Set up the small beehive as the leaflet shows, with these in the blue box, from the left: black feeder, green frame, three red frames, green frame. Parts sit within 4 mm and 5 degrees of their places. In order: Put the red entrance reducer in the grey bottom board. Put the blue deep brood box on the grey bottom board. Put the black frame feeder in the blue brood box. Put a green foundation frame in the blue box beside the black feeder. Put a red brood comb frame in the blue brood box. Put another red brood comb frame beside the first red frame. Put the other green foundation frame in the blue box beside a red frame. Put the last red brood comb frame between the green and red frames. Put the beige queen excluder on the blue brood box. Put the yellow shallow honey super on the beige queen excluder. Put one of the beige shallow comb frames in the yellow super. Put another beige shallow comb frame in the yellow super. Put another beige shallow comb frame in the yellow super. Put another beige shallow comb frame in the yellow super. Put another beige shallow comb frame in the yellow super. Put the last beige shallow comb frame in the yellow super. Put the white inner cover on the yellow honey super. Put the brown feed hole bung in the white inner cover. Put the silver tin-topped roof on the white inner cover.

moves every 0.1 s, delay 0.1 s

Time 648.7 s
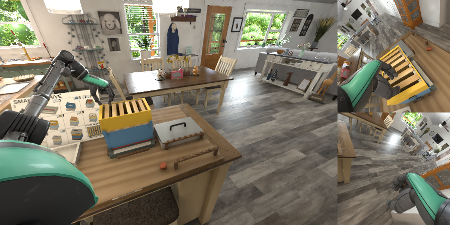C532 R634535255500600500551500586034t515522624i521572625m504572625r487572622l473574609e609527160 L421574395500600497407499462025t515473625i524433626m507433626r490461564l478461558e408553314 E531532

Lr500499501l500500502
Lr500499501
hold
hold
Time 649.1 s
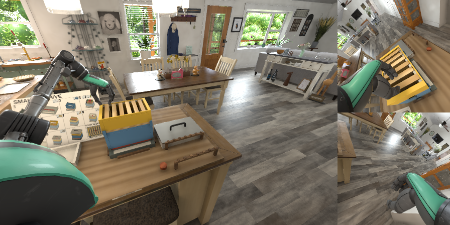C532 R634536255500600500551500586034t515522624i521572625m504572625r487572622l473574609e609527160 L421574395500600497407499462025t515473625i524433626m507433626r490460566l478461559e408553314 E531532

Ll501500500
hold
hold
hold
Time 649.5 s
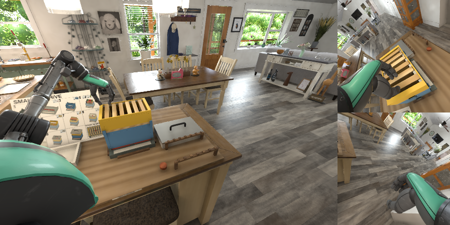C532 R634535255500600500551500586034t515522624i521572625m504572625r487572622l473574609e609527160 L421574395500600497407499462025t515473625i524433626m507433626r490460566l479461559e408553314 E531532

hold
hold
hold
hold
